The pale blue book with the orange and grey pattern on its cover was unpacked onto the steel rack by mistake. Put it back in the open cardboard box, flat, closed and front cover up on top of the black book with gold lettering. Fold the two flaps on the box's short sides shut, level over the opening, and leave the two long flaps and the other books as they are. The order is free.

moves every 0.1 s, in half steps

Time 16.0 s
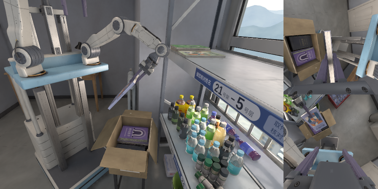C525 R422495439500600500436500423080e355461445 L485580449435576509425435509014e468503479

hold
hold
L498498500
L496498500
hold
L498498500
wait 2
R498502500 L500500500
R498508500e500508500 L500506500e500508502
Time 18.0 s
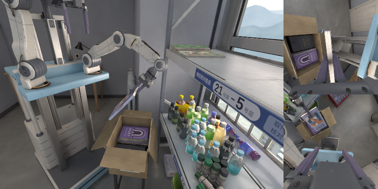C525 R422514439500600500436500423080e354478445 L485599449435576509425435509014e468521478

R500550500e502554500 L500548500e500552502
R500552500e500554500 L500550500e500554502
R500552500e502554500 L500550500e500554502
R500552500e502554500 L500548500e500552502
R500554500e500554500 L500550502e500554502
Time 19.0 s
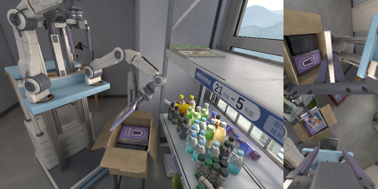C525 R422537439500600500436500423080e355500445 L485622449435576509425435509014e468543479

R498552500e500554500 L498550500e500554502
R500554500e500554500 L500550500e500554500
R500552500e500554500 L500550500e500554500
R500552500e502554500 L500550500e500554502
R500552500e500554500 L500552500e500554500
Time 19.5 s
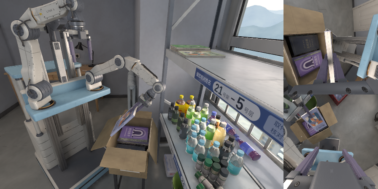C525 R422548439500600500436500423080e354511445 L485633449435576509425435509014e468553479

R500552500e500554500 L500550500e500552502
R500546500e502554500 L500544500e500550502
R500538500e506552500 L500534500e498546502
R500524500e506538500 L500522500e498532502
Re504522500
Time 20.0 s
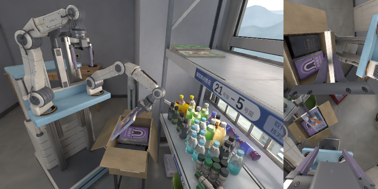C525 R422556439500600500436500423080e355522445 L485641449435576509425435509014e468563479

hold
hold
hold
L498514500500500504500
L500530500
L500562500500500506500
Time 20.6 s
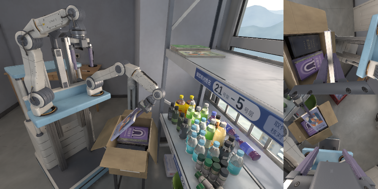C525 R422556439500600500436500423080e355523445 L485642449435575509425434509014e469565478

L500588500500498506500
L500612500500498508500
L500624500500498508500
L498628500500500510500
L496624500502500512500
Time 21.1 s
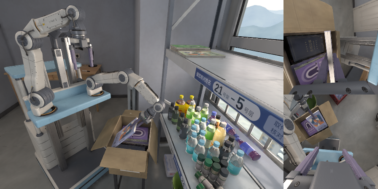C525 R422556439500600500436500423080e355523445 L485665449432572508428431509014e475580476

L494618500502500512500
L492610502502500514500
L490594502502500512500
L490576502502500512500
L494550502
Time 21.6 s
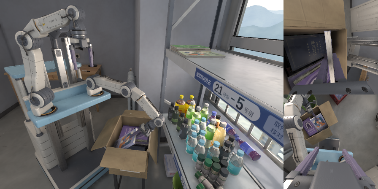C525 R422556439500600500436500423080e355523445 L483687449426567509434425508014e478604474

L496530502
hold
L498504500
L498500500
hold
